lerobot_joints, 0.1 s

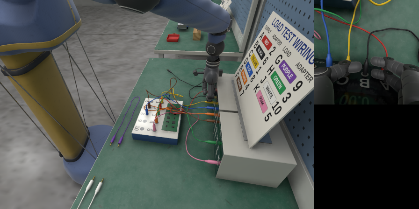R joints 84 28 -110 79 -66 -3 57, 858 -187 852, 2 -1 -100, 10 100 -1, 19, tips 0 -22 159, 15 18 160, -15 21 160. Torso joints 850. Base. Camera 640 -906 1416, -5 76 -65, 100 2 -5
{"j1.pos": 83.7, "j2.pos": 27.9, "j3.pos": -110.2, "j4.pos": 78.7, "j5.pos": -65.7, "j6.pos": -2.8, "j7.pos": 57.0, "grip.pos": 12, "thumb_x.pos": 0.0, "thumb_y.pos": -21.9, "thumb_z.pos": 158.9, "index_x.pos": 15.2, "index_y.pos": 18.0, "index_z.pos": 160.4, "middle_x.pos": -15.2, "middle_y.pos": 21.2, "middle_z.pos": 160.0, "t1.pos": 850.4, "forward.pos": 0.0, "left.pos": 0.0, "turn_left.pos": 0.0}

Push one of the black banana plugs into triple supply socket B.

{"j1.pos": 83.7, "j2.pos": 27.9, "j3.pos": -110.2, "j4.pos": 78.6, "j5.pos": -65.8, "j6.pos": -2.8, "j7.pos": 57.0, "grip.pos": 10, "thumb_x.pos": 0.0, "thumb_y.pos": -20.4, "thumb_z.pos": 158.9, "index_x.pos": 15.2, "index_y.pos": 18.2, "index_z.pos": 160.3, "middle_x.pos": -15.2, "middle_y.pos": 18.7, "middle_z.pos": 160.2, "t1.pos": 850.3, "forward.pos": 0.1, "left.pos": 0.0, "turn_left.pos": 0.0}
